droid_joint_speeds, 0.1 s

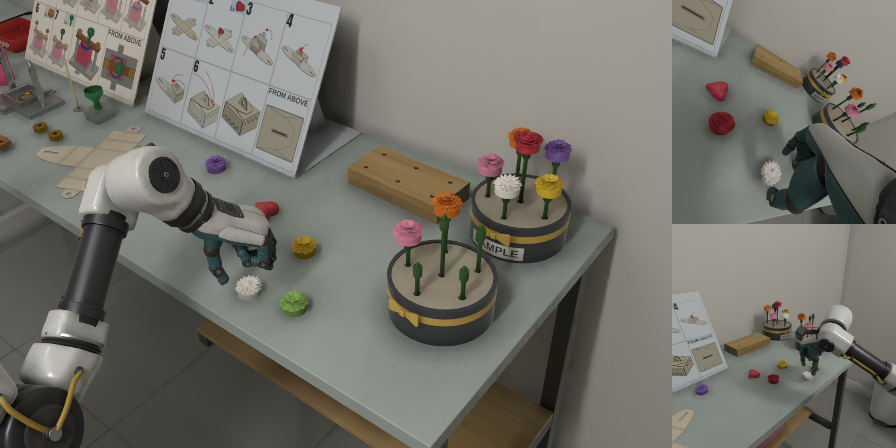R joints 11 21 115 -5 -96 46, 448 -385 47, 0 0 -100, 70 -71 0, 33, tips 15 13 124, 15 80 125, 6 43 75, -10 40 66, -22 39 59. Torso joints 302. Base. Camera -220 -827 725, 72 32 -61, 37 -93 -5

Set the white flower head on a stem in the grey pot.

[-0.10, -0.05, -0.14, -0.06, 0.23, 0.04, 0.71, 0.000, 0.012, 0.000, 0.000, -0.025, 0.000, 0.000, 0.000, 0.000, 0.000, 0.000, 0.000, 0.000, 0.000, 0.000, 0.000, 0.000, 0.000, 0.00]
